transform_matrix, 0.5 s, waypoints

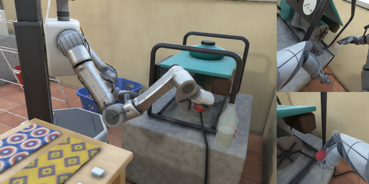R 632 -524 172, 23 53 -82, 92 -40 0, 23, tips 14 22 134, 17 76 135, 7 47 74, -11 44 66. L 386 -348 111, 20 -91 -37, -98 -22 0, 93, tips 10 3 134, 25 -106 136, 6 -106 135, -11 -106 131. Camera 33 -1352 631, 30 88 -38, 95 -31 4
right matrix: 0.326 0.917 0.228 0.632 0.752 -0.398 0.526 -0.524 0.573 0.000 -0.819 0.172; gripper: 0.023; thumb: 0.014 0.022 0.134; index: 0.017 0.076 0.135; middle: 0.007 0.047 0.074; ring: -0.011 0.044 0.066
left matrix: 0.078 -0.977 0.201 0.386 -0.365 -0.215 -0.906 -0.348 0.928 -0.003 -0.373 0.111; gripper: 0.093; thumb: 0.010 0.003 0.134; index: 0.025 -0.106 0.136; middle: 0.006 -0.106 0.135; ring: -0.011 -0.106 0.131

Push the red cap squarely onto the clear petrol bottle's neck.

right matrix: 0.185 0.974 0.130 0.708 0.797 -0.226 0.560 -0.591 0.575 0.000 -0.818 0.253; gripper: 0.009; thumb: 0.016 0.044 0.129; index: 0.020 0.053 0.129; middle: 0.007 0.048 0.068; ring: -0.011 0.045 0.061
left matrix: 0.078 -0.977 0.201 0.386 -0.365 -0.215 -0.906 -0.347 0.928 -0.003 -0.373 0.111; index: 0.025 -0.106 0.135
